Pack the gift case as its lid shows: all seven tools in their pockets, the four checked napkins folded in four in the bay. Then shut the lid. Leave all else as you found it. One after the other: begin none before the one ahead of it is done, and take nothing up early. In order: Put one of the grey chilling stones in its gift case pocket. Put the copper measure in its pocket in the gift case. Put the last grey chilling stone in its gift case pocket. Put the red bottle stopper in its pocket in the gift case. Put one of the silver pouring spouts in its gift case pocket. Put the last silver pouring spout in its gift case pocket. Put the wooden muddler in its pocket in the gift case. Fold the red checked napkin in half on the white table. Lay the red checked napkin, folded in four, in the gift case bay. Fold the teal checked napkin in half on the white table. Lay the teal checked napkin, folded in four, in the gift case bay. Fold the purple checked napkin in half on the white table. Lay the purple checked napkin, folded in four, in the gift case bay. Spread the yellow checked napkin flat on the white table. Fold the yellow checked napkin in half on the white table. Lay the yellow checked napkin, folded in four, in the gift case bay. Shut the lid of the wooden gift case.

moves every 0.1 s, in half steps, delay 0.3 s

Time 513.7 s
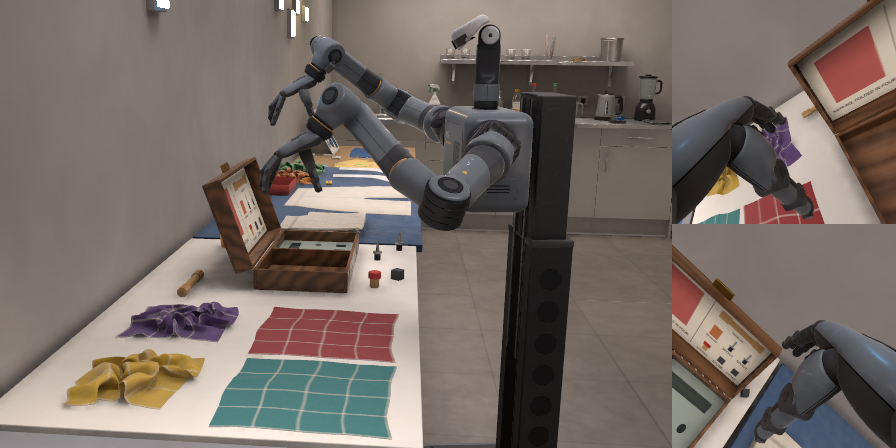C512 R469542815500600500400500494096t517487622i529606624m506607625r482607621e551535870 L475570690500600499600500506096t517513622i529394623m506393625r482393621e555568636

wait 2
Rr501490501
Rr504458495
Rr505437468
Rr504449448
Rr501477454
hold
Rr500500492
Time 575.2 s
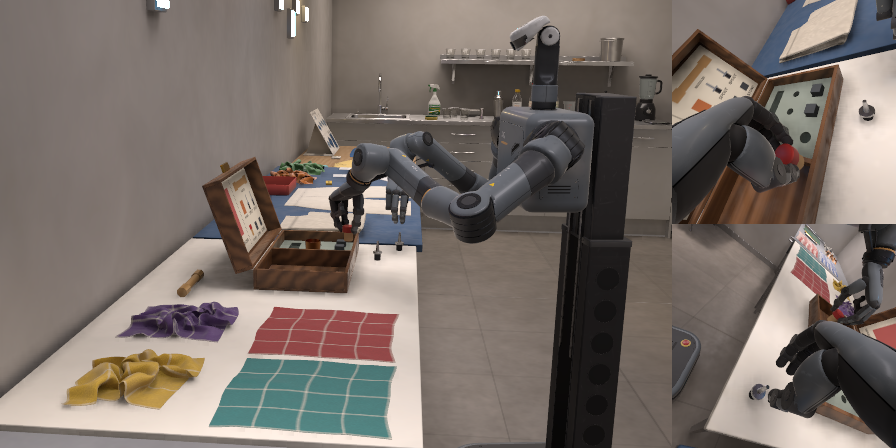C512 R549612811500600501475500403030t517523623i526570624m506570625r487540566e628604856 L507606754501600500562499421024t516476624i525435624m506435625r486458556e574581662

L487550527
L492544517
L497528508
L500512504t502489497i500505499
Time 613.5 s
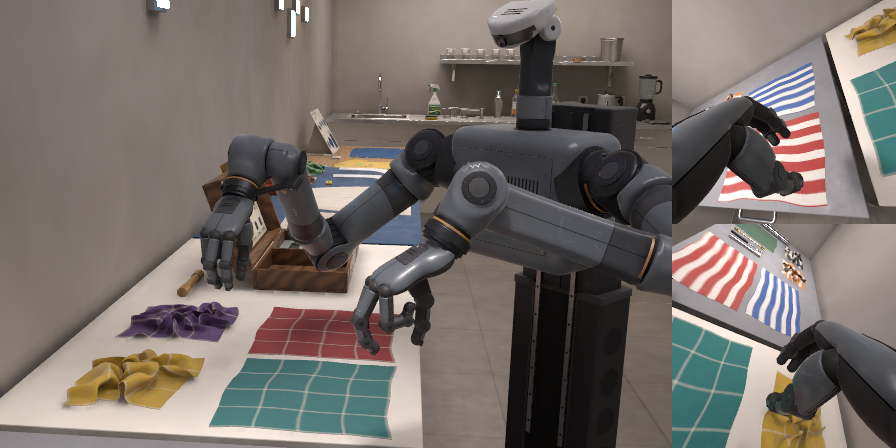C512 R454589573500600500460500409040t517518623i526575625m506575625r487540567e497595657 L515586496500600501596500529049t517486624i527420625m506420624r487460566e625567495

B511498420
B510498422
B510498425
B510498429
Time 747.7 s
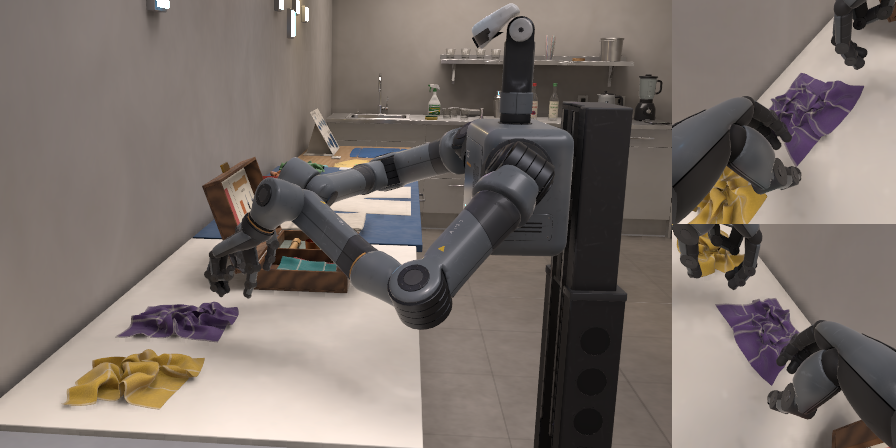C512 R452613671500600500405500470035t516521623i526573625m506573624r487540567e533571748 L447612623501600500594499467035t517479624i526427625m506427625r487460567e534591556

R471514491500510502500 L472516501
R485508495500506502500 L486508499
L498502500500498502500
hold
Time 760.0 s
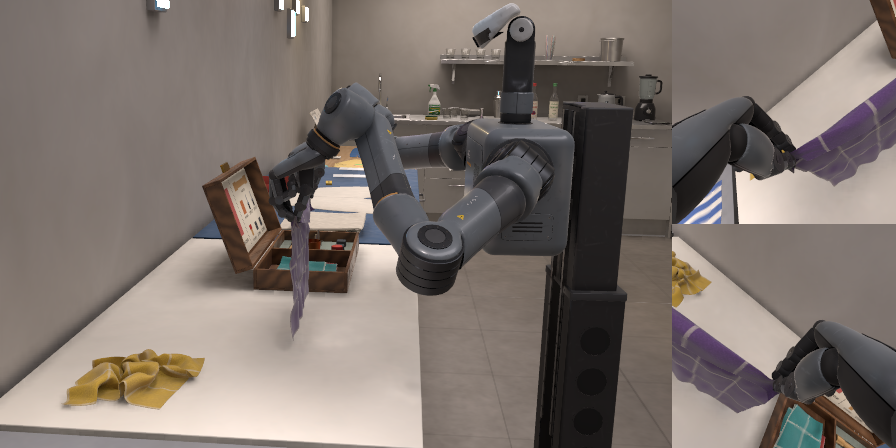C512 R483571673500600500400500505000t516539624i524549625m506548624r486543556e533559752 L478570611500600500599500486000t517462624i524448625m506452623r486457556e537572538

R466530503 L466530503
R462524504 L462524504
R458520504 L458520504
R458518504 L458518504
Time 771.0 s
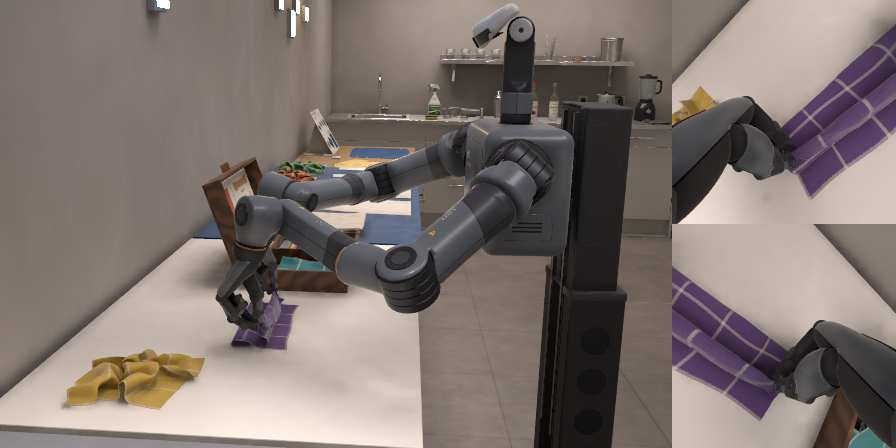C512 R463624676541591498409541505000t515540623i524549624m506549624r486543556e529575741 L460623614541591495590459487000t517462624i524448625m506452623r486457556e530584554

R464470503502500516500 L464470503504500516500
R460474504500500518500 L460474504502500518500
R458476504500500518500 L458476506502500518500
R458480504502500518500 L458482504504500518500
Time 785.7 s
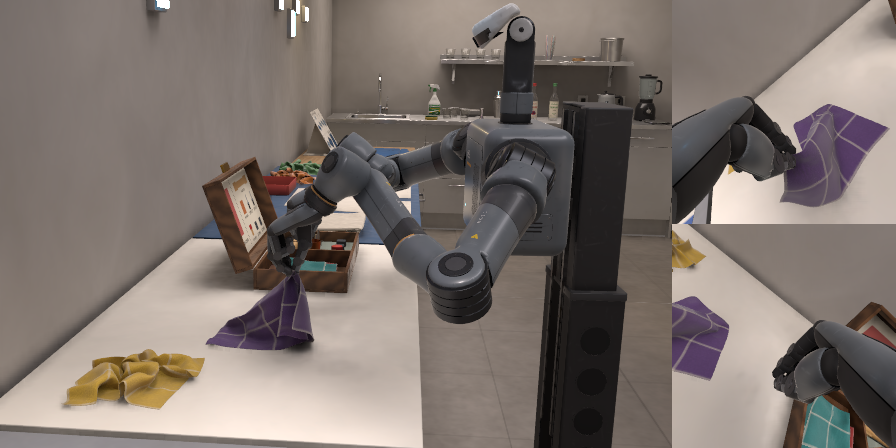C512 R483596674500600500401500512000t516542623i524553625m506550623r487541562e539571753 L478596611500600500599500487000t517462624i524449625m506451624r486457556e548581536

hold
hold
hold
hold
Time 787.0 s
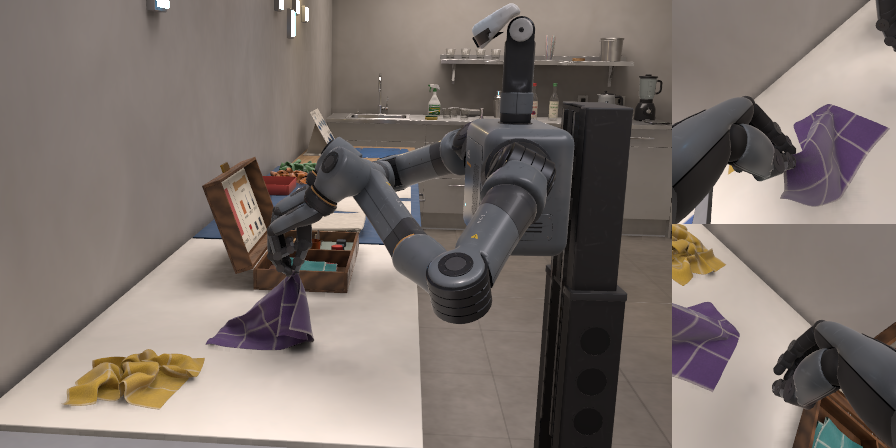C512 R473600668500600500400500494007t516535623i525559625m506558625r487540567e535571750 L478596611500600500599500487000t517462624i524449625m506451624r486457556e548581536

R452524462498472500500t500492500i501507500m500507500
R454532456500474502500t500489500i501510500m500511500e475502468
R457538450500478502500t501490500
R461540446498480500500m500506500
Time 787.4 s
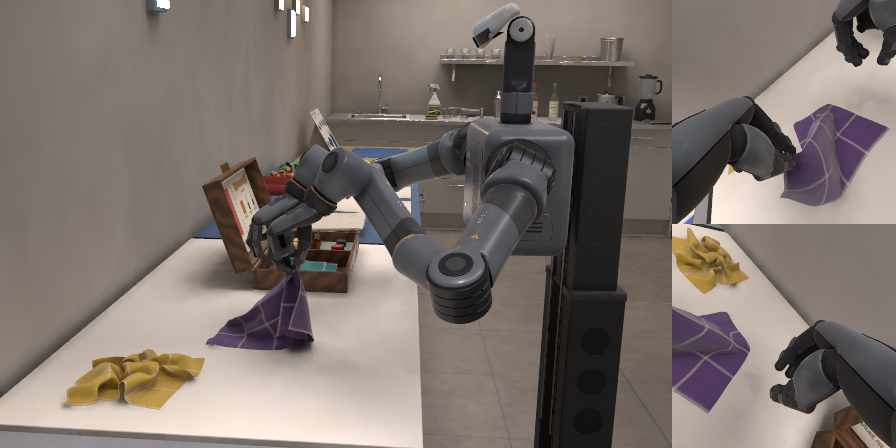C512 R464604662501600500403501477019t516529624i525565625m506565625r487540567e532572746 L478595611500600500599500487000t517462624i524449625m506451624r486457556e548581536

R465538449498482500500
R471534455500484502500
R478526464500488502500
R484520475498492502500
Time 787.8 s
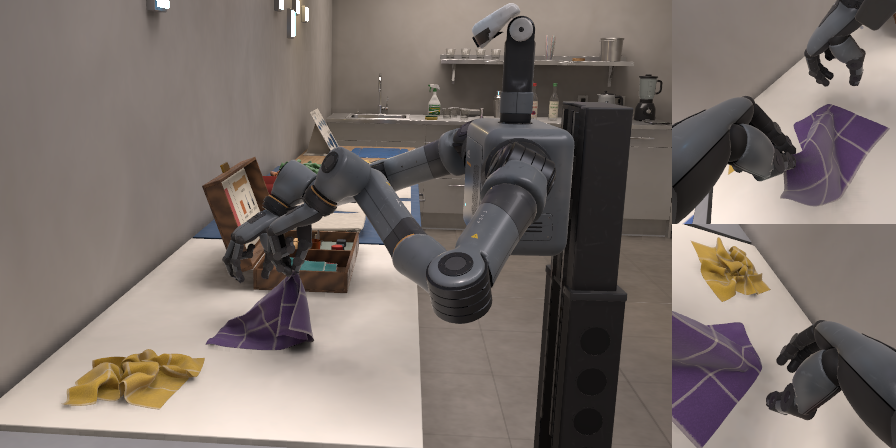C512 R454613650501600500409501460040t517519624i526575625m506575625r487540567e525573735 L478596611500600500599500487000t517462624i524449625m506451624r486457556e548581536

R491510487498496502500
hold
hold
R502500502500500500500
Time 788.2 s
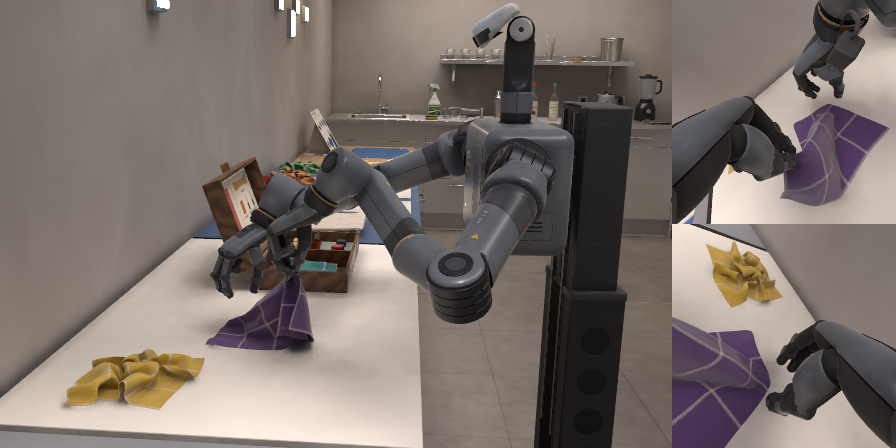C512 R450617645500600500411500454040t517518624i526575625m506575625r487540567e523574730 L478596611500600500599500487000t517462624i524449625m506451624r486457556e548581536

R500500500
R500506498500498500500
R500514496500494500500i500501500m500501500
R500524496500492500500
R499530494500492500500t500499500
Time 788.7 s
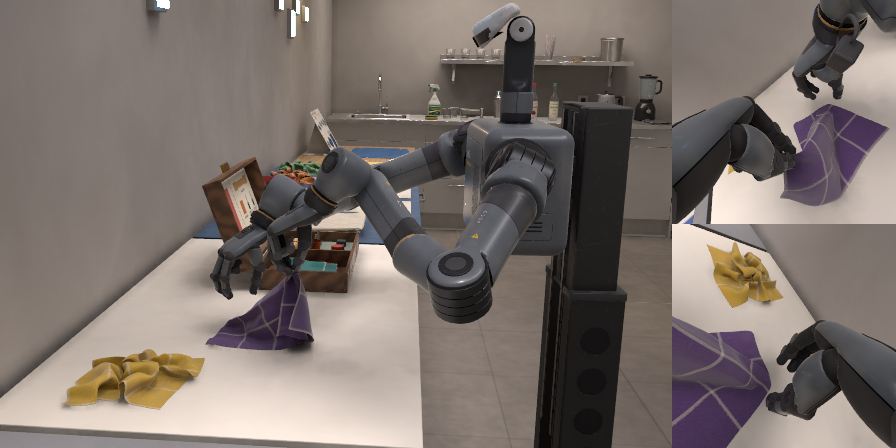C512 R450617644500600500411500453040t517518624i526575625m506575625r487540567e523575730 L478595611500600500599500487000t517462624i524449625m506451624r486457556e548581536

R499532494500492500500
R499532494500492500500
R500532496
R500532498
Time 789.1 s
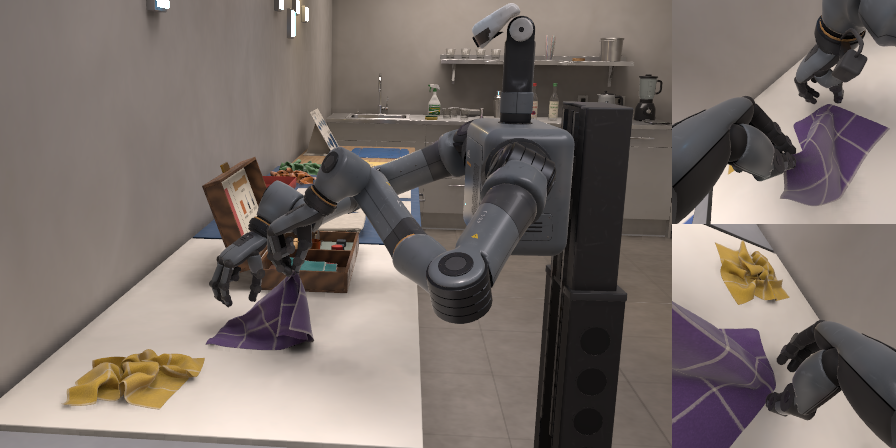C512 R450622643500600500414500449041t517518624i526575625m506576625r487540567e523576729 L478596611500600500599500487000t517462624i524449625m506451624r486457556e548581536

R502530498
R502526498
R502520500
R500514500
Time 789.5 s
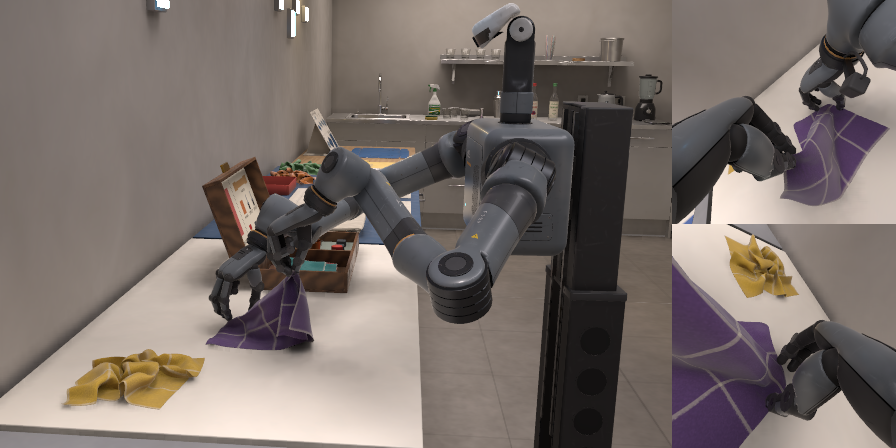C512 R450630643500600500416500446042t517517624i526576625m506576625r487540567e524579727 L478596611500600500599500487000t517462624i524449625m506451624r486457556e548581536

R500508500
hold
hold
hold
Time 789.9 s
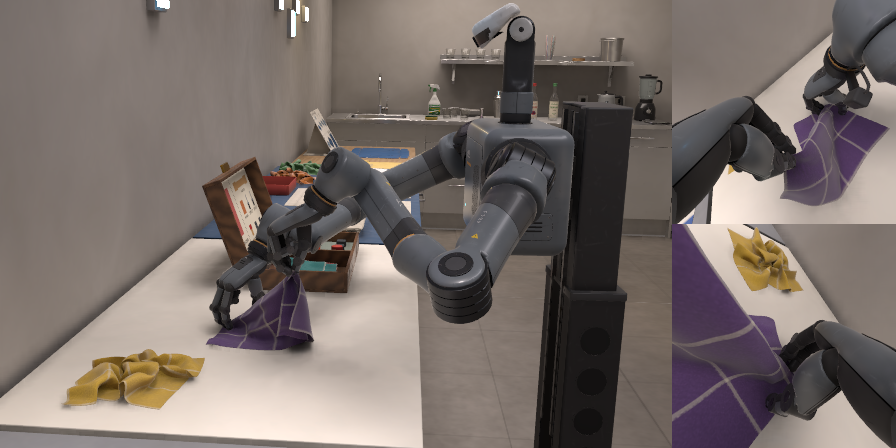C512 R450634642500600500416500446042t517517624i526576625m506576625r487540567e525581727 L478595611500600500599500487000t517462624i524449625m506451624r486457556e548581536

Rt500501500
Rt500504500i500495500m500496500
Rt500505500i499494500m500495500
Rt500505500i499494500m500495500
Rt500505500i499494500m500495500
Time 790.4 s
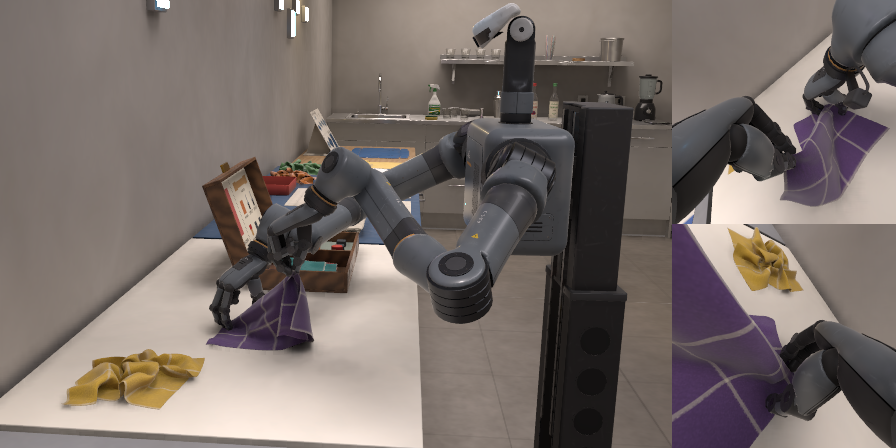C512 R450634642500600500416500446042t517517623i526575625m506576625r487540567e525581727 L478595611500600500599500487000t517462624i524449625m506451624r486457556e548581536

Rt500504500i499494500m500495500
Rt500504500i499494500m500495500
Rt500505500i499493500m500495500
Rt500505500i499493500m500495500
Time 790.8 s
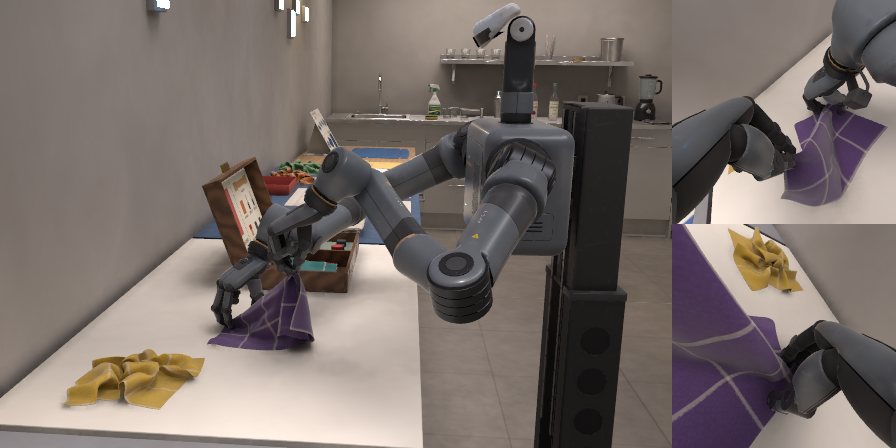C512 R450634642500600500416500446030t516522624i525568625m506569625r487540567e525581727 L478595611500600500599500487000t517462624i524449625m506451624r486457556e548581536

Rt500505500i499493500m500495500
Rt500505500i499493499m500494500
Rt500505500i499493499m500494500
Rt500506500i499493500m500494500
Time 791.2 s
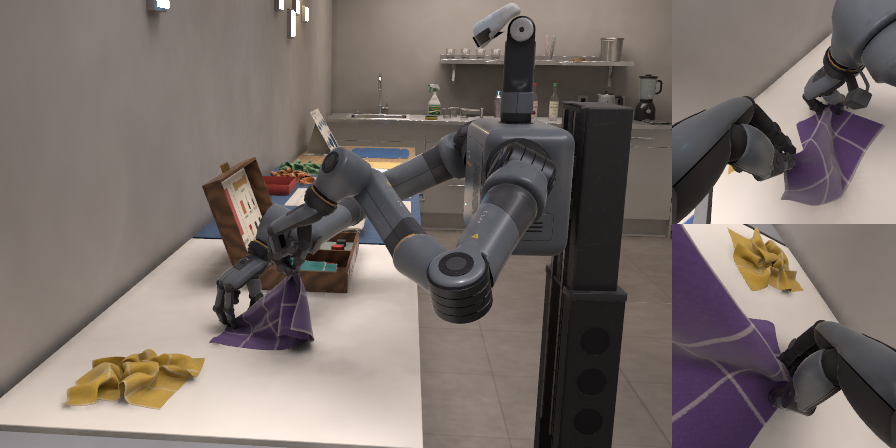C512 R450634642500600500416500446018t516526624i525559625m506563625r487540567e525581727 L478595611500600500599500487000t517462624i524449625m506451624r486457556e548581536

Rt501506500m500494500
Rt501506500i500495500m500494500
Rt500507499m500494499
Rt500508499m500494499
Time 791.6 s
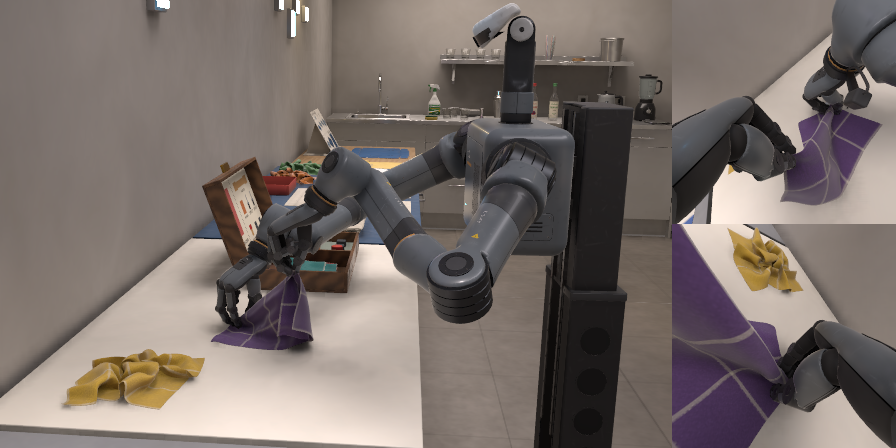C512 R450633642500600500416500446007t516531624i524552625m506557625r487540567e525581727 L478595611500600500599500487000t517462624i524449625m506451624r486457556e548581536

Rt501510498i500496499m500496498r500500499
Rt503520493i499491496m500492495r500500497
Rt504529488i499485494m500488493
Rt504529488m500488493r500500497
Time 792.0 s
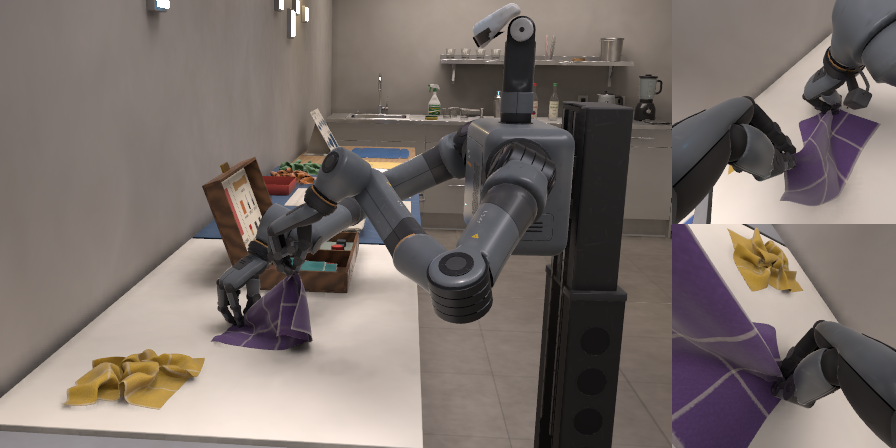C512 R450633642500600500416500446000t516534624i524549624m506551625r487540567e525581727 L478595611500600500599500487000t517462624i524449625m506451624r486457556e548581536

Rr500500497
Rr500500497
Rr500500497
Rr500500497
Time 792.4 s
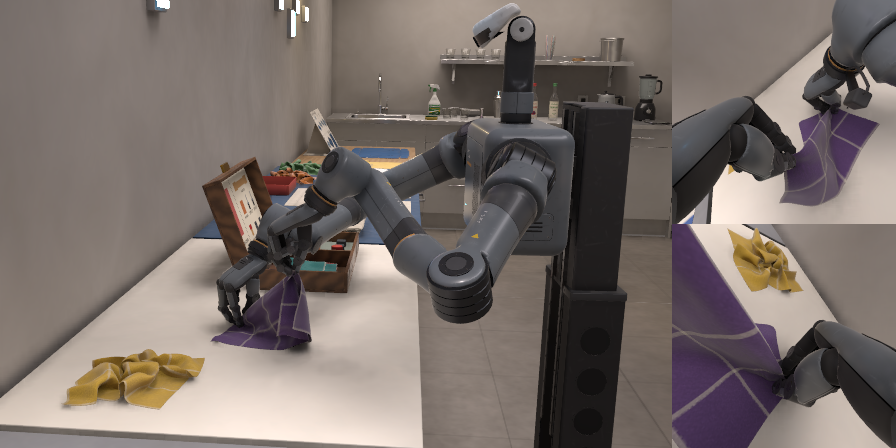C512 R450633642500600500416500446000t516536624i524550625m506550624r487540564e525581727 L478595611500600500599500487000t517462624i524449625m506451624r486457556e548581536

hold
R500502502r500501497
R500494502
R500484502e495486507
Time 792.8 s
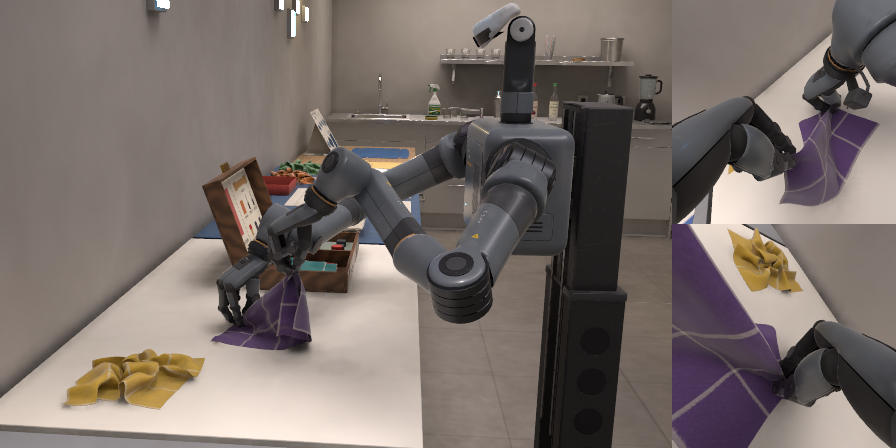C512 R450633642500600500416500446000t516536624i524550625m506550624r487540560e525581727 L478595611500600500599500487000t517462624i524449625m506451624r486457556e548581536

R501472506r500501499
R503464512500502500500
R506464516500506500500r500501499
R504466518500506500500
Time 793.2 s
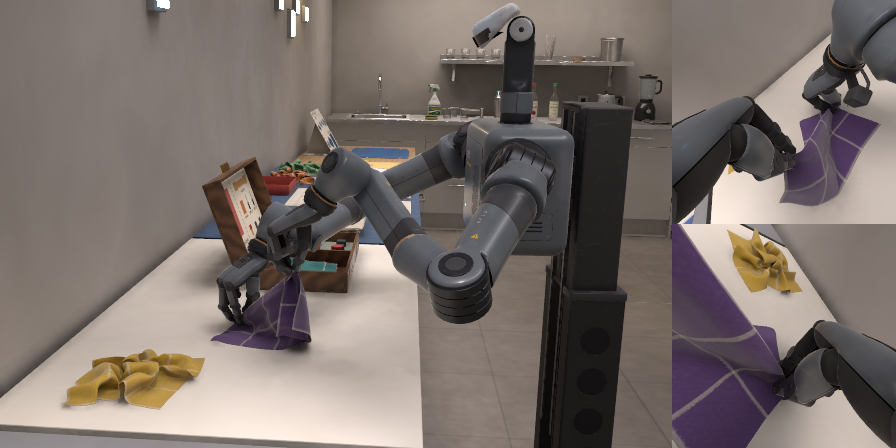C512 R450631643500600500416500446000t515536624i524550625m506549624r487541557e524579728 L478596611500600500599500487000t517462624i524449625m506451624r486457556e548581536

R504470518500506500500
R502474518500506500500
R503480512500504498500
R503486508500502498500
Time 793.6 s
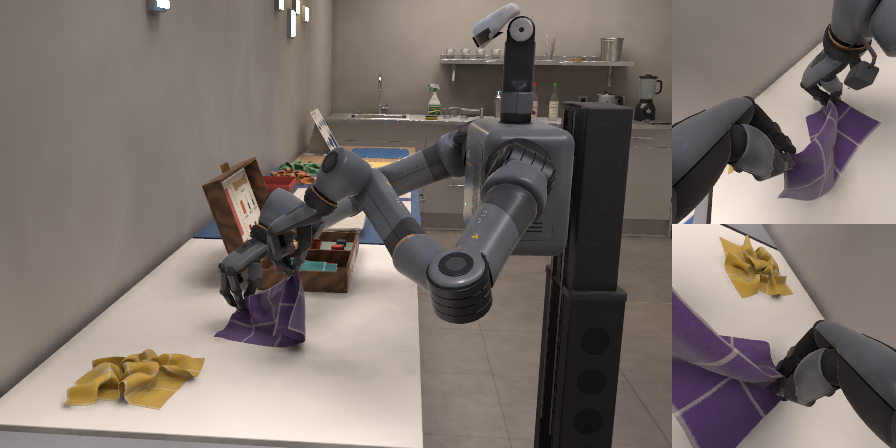C512 R451624645500600500414500449000t515536624i524550625m506549624r486542556e524577731 L478595611500600500599500487000t517462624i524449625m506451624r486457556e548581536

hold
hold
R500500500
hold
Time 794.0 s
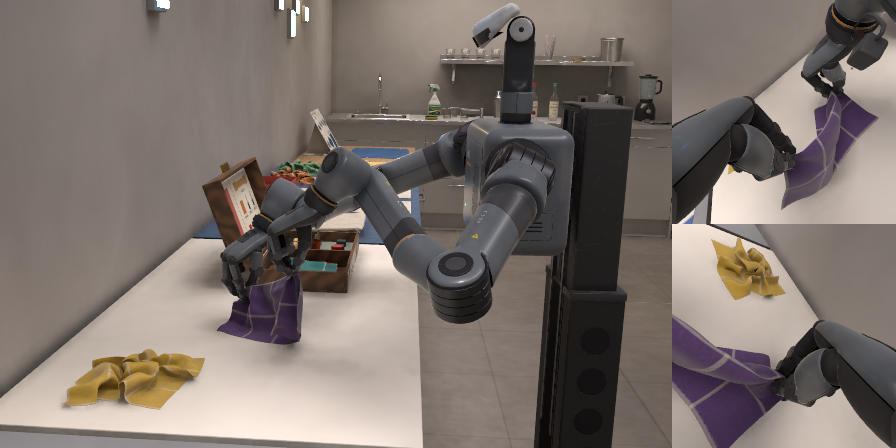C512 R451620648500600500413500451000t515536624i524550625m506549624r486542556e525575734 L478595611500600500599500487000t517462624i524449625m506451624r486457556e548581536

hold
hold
R507492505500504500500
R511482513500508500500
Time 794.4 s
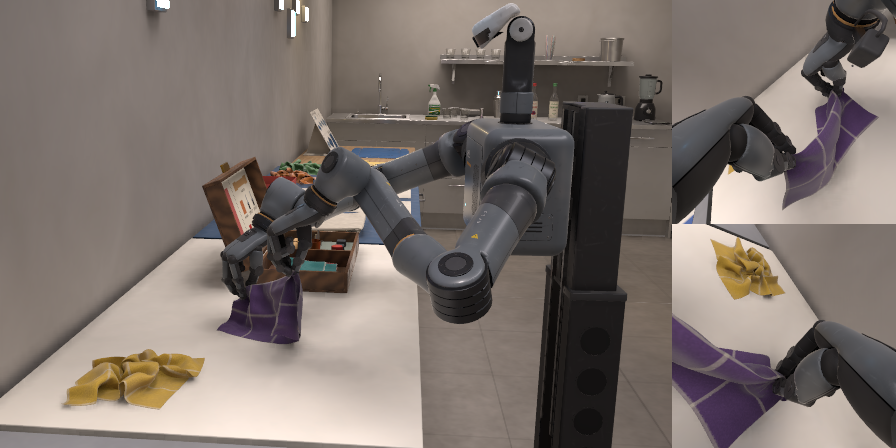C512 R451620648500600500413500451000t515536624i524550625m506549624r486542556e525575733 L478596611500600500599500487000t517462624i524449625m506451624r486457556e548581536

R518472520500512500500 L500498500
R523464528500514500500
R525462530500514500500 L500498498
R525462528500516500500
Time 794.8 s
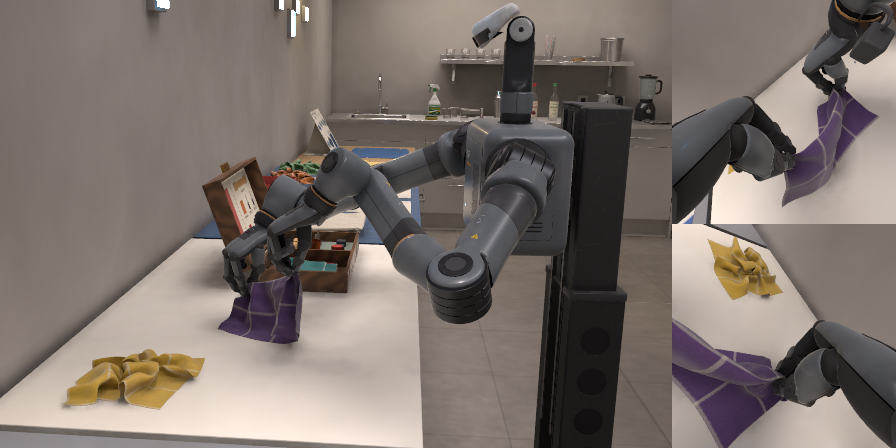C512 R452618649500600500411500454000t515536624i524550625m506549624r486542556e525575735 L478596611500600500599500487000t517462624i524449625m506451624r486457556e548581536

R527464526500516500500
R531468525502516498500e510484525
R535472525502516498500 L502498500
R540476522500518500500
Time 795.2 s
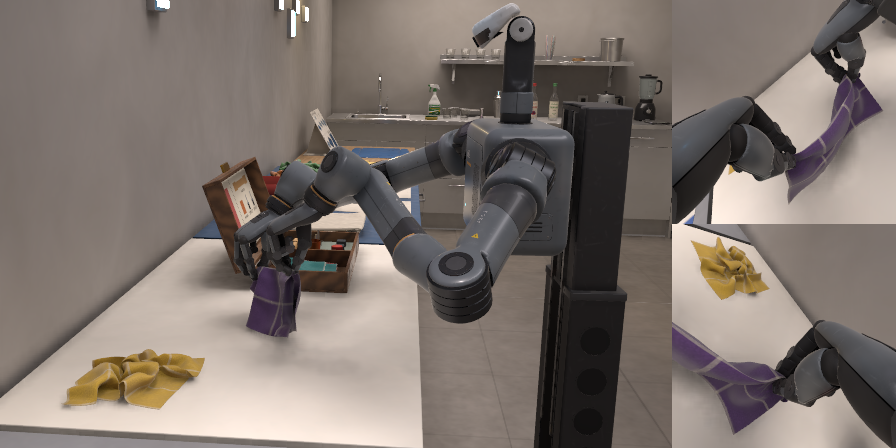C512 R457610655500600499407499464000t515536624i524550625m506549624r486542556e528573740 L478595611500600500599500487000t517462624i524449625m506451624r486457556e548581536

R544482520500518500500 L500498500500502500500
R546486520500518498500
R548488517500518498500
R548488517500518500500
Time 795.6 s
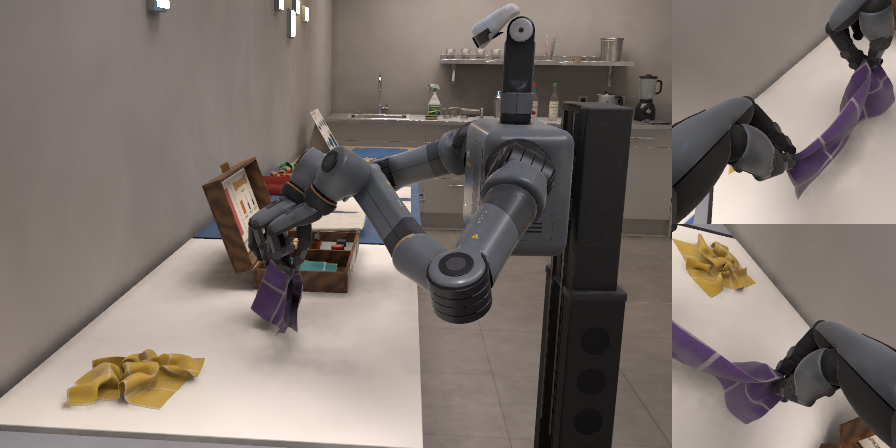C512 R465604660500600500403500476000t515537624i524550625m506549624r486542556e531571745 L478595611500600500599500487000t517462624i524449625m506451624r486457556e548581536

R544488514500516500500
R538490514502514498500
R531492511502512498500
R523496508500508498500 L500500500498502500500
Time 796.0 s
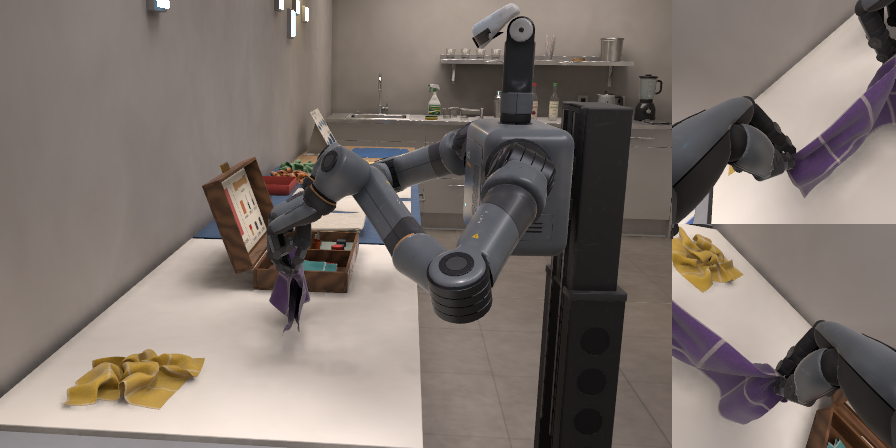C512 R476601665499600499400499491000t515537624i524550625m506549624r486542556e536572750 L478595611501600500599500486000t517462624i524449625m506451624r486457556e548581535

R510498503
L500500500500500500500
R500500500502500500500
hold
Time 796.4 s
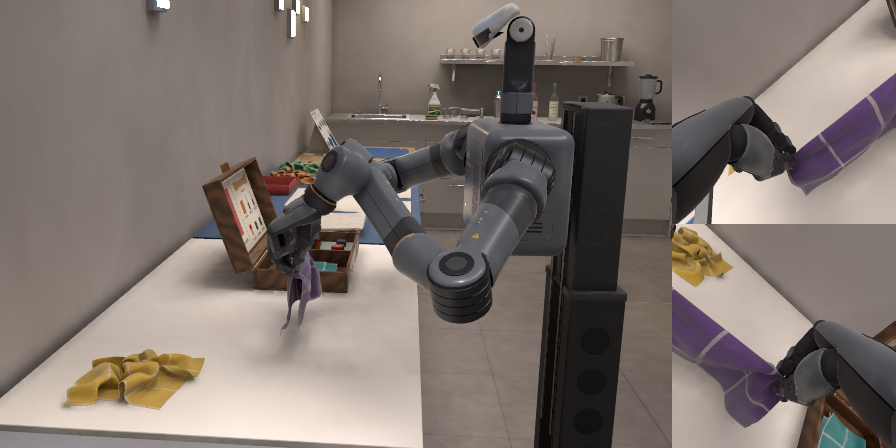C512 R482599667500600500400500498000t515537624i524550625m506549624r486542556e537572751 L478595611500600500599500486000t517462624i524449625m506451624r486457556e548581535

hold
hold
hold
hold
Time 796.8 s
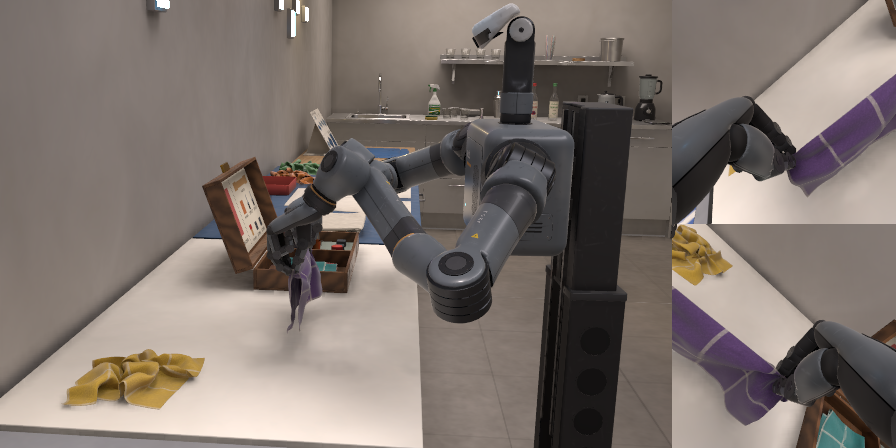C512 R482599667500600500400500498000t515537624i524550625m506549624r486542556e537572751 L478595611500600500599500486000t517462624i524449625m506451624r486457556e548581535

hold
hold
hold
hold
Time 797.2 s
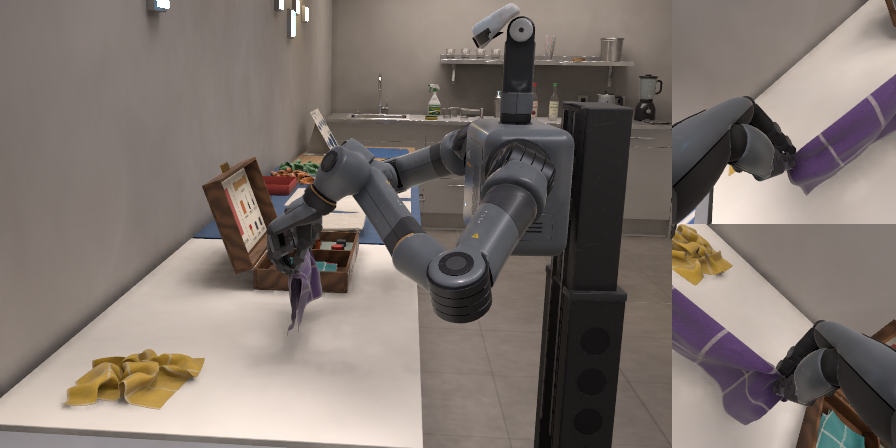C512 R482599667500600500400500498000t515537624i524550625m506549624r486542556e537572751 L478595611500600500599500486000t517462624i524449625m506451624r486457556e548581535

hold
hold
hold
hold
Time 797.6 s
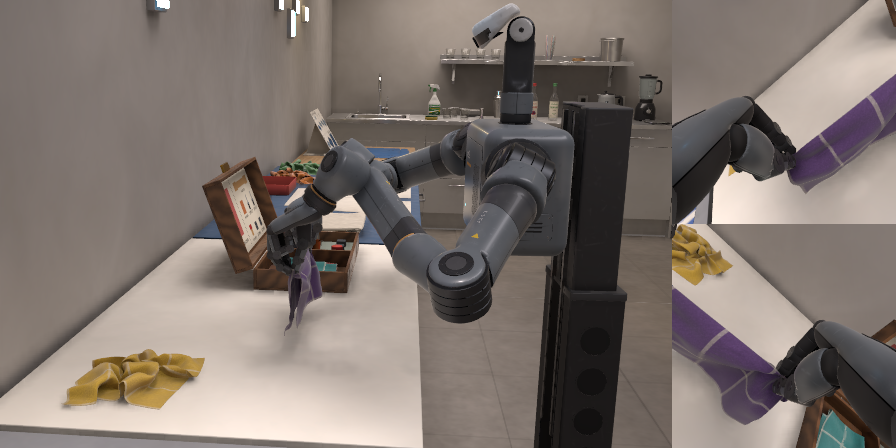C512 R482599667500600500400500498000t515537624i524550625m506549624r486542556e537572751 L478595611500600500599500486000t517462624i524449625m506451624r486457556e548581535

hold
hold
hold
hold
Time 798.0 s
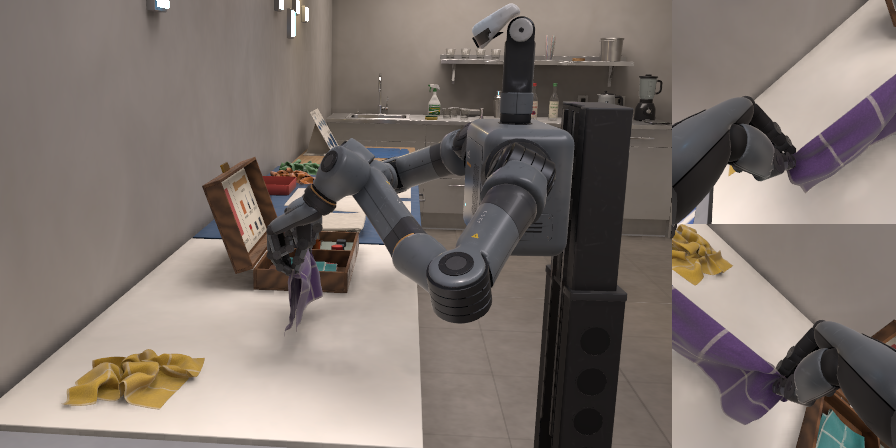C512 R482599667500600500400500498000t515537624i524550625m506549624r486542556e537572751 L478595611500600500599500486000t517462624i524449625m506451624r486457556e548581535

R496504500502500500500 L496508498
R492508499508500499500 L488518499
R487512495512500501500 L480528502
R483516494514500501500e478492482 L474532503
R478520496514500501500 L468528503
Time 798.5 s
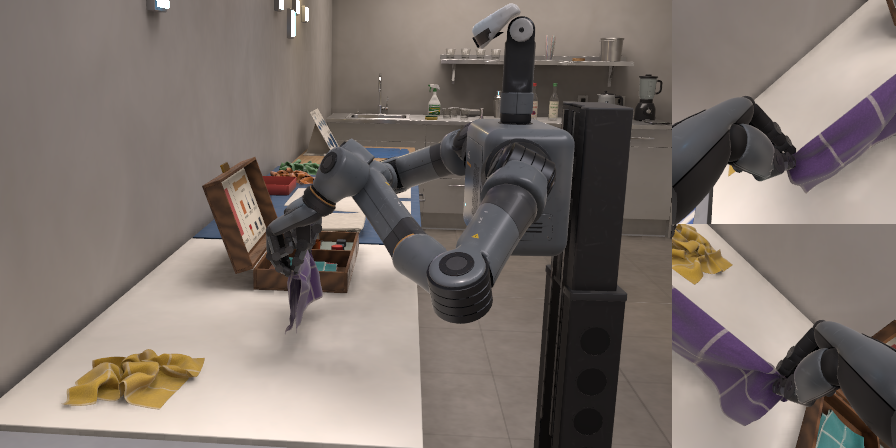C512 R482600667500600503400501498000t515537624i524550625m506549624r486542556e536572750 L477597611500600500599500486000t517462624i524449625m506451624r486457556e548582536

R472522499514500501500 L464522503
R464520499 L462518504500500502500
R458516502504500502500 L460516504
R458516504504500500500 L458516506
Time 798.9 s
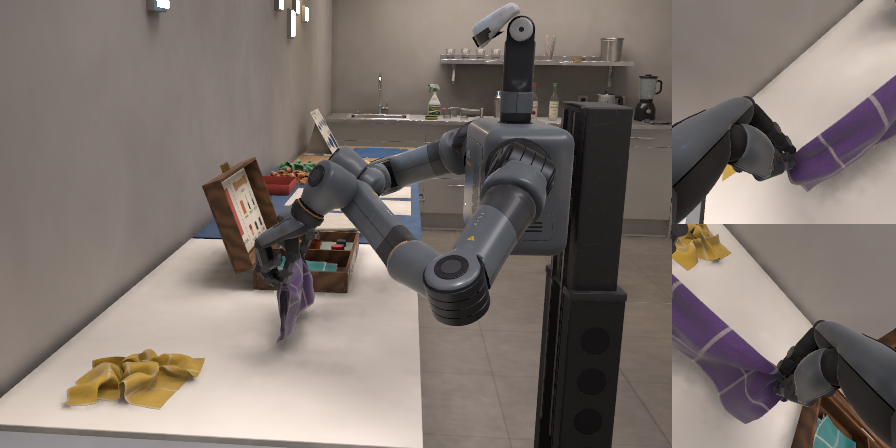C512 R478604666500599512400500498000t515537624i524550625m506549624r486542556e532571746 L471602611501600500599499486000t517462624i524449625m506451624r486457556e547583537

R458516502 L458516506
R458516502502500502500 L460516504
R460518504502500502500 L464520503
R462522504 L466524503
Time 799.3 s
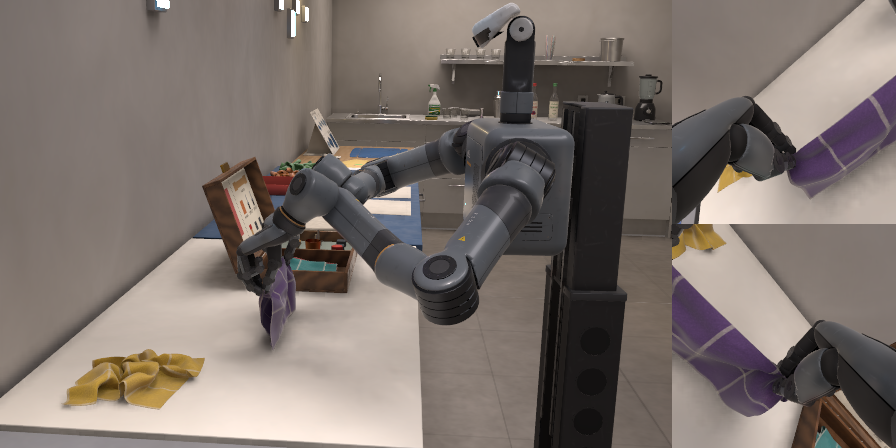C512 R469607667501599516400501498000t515537624i524550625m506549624r486542556e529571743 L462606612500600500599500486000t517462624i524449625m506451624r486457556e543584540

R462524504 L466528503
R464526503 L466528503
R466528501e493500491 L466528503
R466530503 L468528503
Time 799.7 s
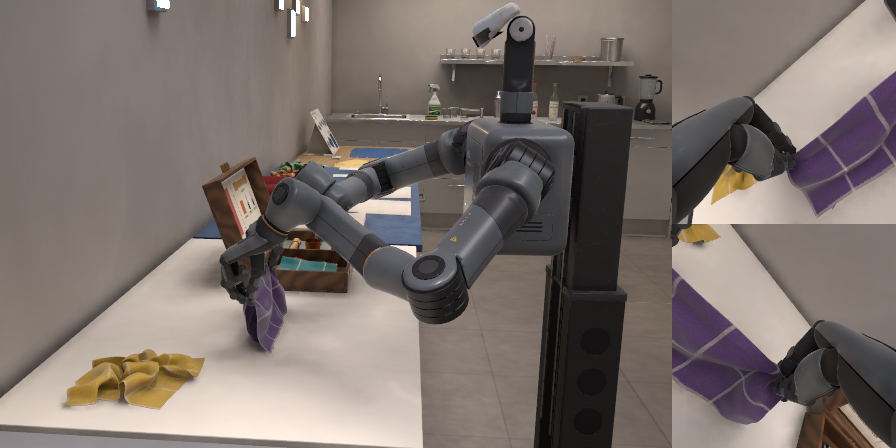C512 R459612668500598517400501499000t515537624i524550625m506549624r486542556e527572739 L453611613500600500599500486000t517462624i524449625m506451624r486457556e539585545

R466528503 L468528503
R466528503 L468528503
R466530503 L468528503e487500515
R466530503 L466530503e485500515
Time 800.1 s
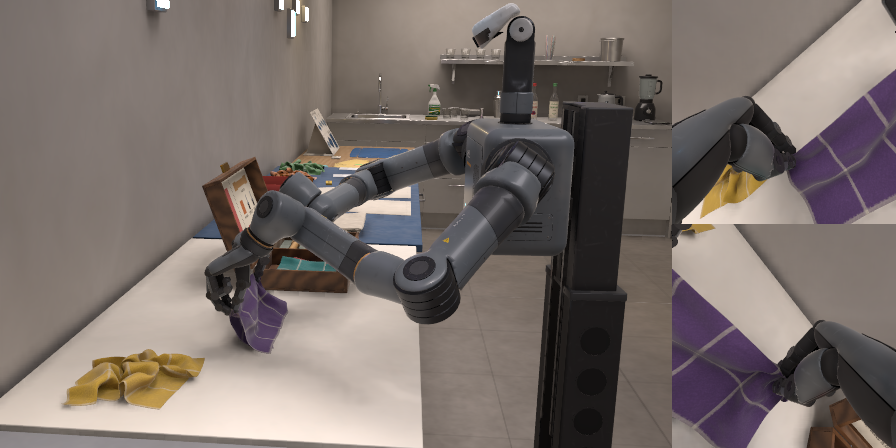C512 R452618669500598517400501499000t515537624i524550625m506549624r486542556e526572737 L447617613500600500599499486000t517462624i524449625m506451624r486457556e537586548

R466528501 L466528503
R464526503 L466528503
R464526503 L466524503
R466522503 L468522503
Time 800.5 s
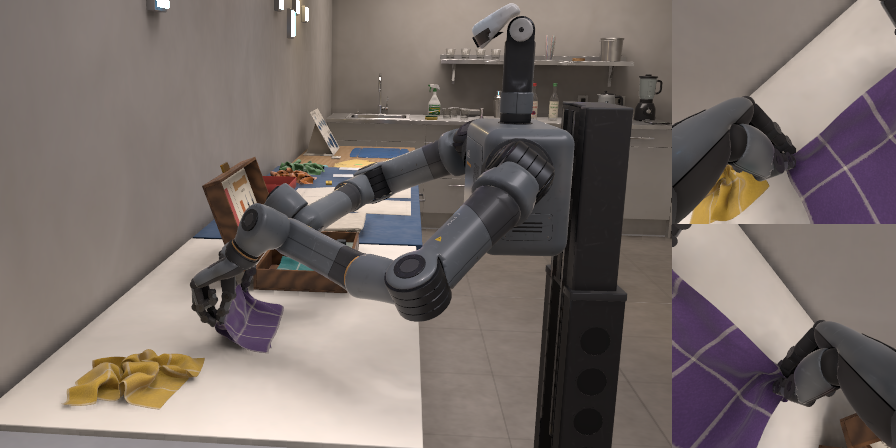C512 R444625669500599517400501499000t515537624i524550625m506549624r486542556e524575733 L439624614500600500599499486000t517462624i524449625m506451624r486457556e533587553

R468518501 L470518503
R474512503 L476514502
R482508502 L484510502
R492504501 L492504501
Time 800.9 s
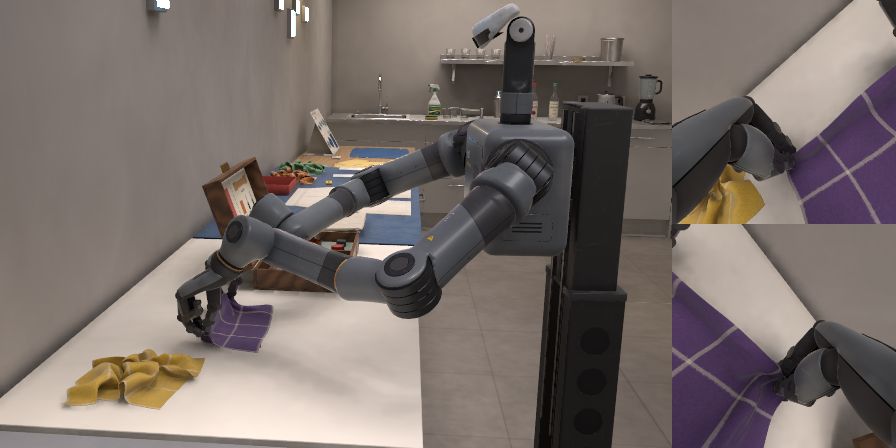C512 R437630670500599517400501499000t515537624i524550625m506549624r486542556e523575730 L433629615500600500599499486000t517462624i524449625m506451624r486457556e531587556

L498500500
hold
hold
hold
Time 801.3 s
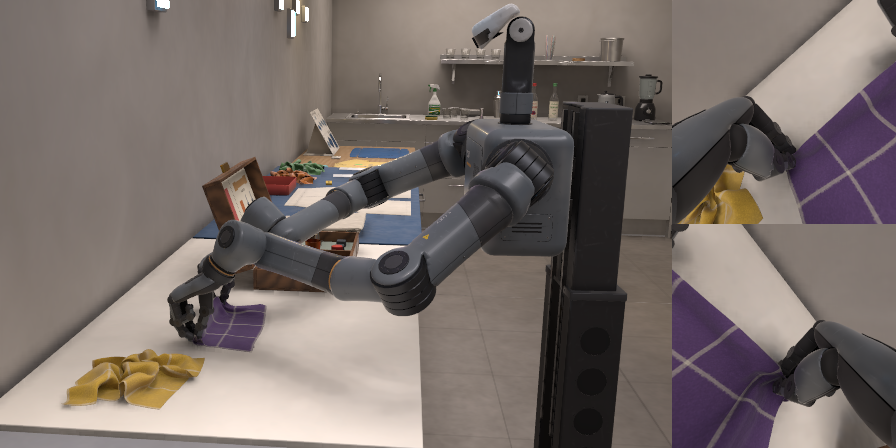C512 R434631670500599517400500499000t515537624i524550625m506549624r486542556e522576727 L430630615500600500599500486000t517462624i524449625m506451624r486457556e529587559

Rm500489494
Rt503518493i499492497m500496497r500499503 Lt502482493i499508497m500503497r500501502
Rt502502498i501509501m500509500r500499505 Lt501499498i501494500m500490500r500501505
Rt501490500i502516500m500517501r500497507 Lt500511500i501485501m500483501r500502509
Rt501488500i502517500m500518501r500498507 Lt500514500i502484500m500482501r500501508
Rt500488501i501514499r500500506 Li501486499
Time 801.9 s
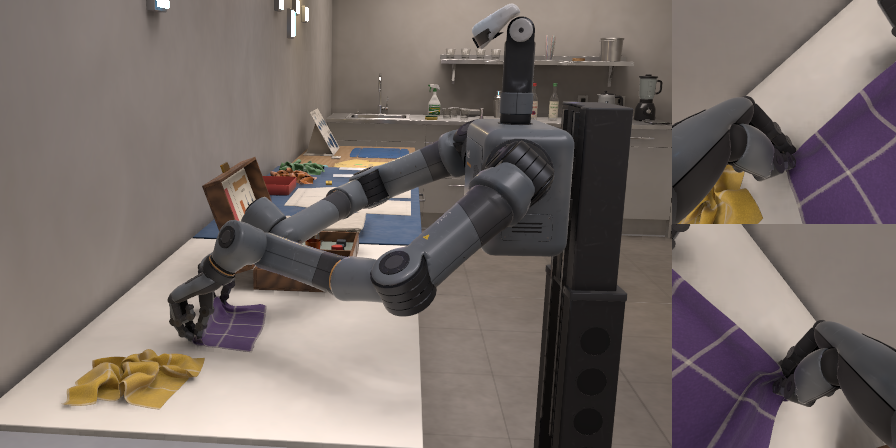C512 R434631670500599517400500499000t515537624i524550625m506550624r487542558e522576727 L430630615500600500599500486000t517462624i524448625m506450623r487458557e529587559

Rt500495500i501507499m500505500r500501503 Lt500506500i501495499m500495500r500500502
Ri500502499m500501500 Lt500501500
Rm500499500 Lm500501500
hold
